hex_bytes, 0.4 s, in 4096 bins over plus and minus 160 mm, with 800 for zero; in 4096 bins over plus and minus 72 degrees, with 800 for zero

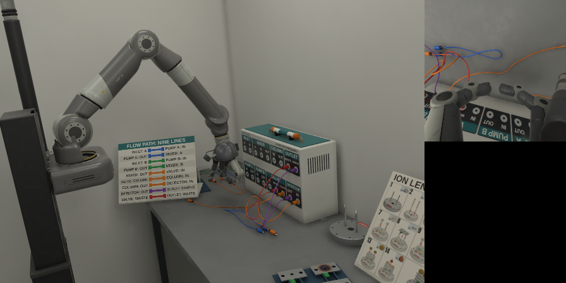R 23 567 1515, 13 99 -7, -54 13 83, 14, tips 0 -20 158, 30 125 157, 0 17 160, -30 125 157. Base. Camera 689, -3 25 97, 99 11 0

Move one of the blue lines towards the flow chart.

92D87FAF36FB8657E8E99800800800800800800800800800800800800800800800
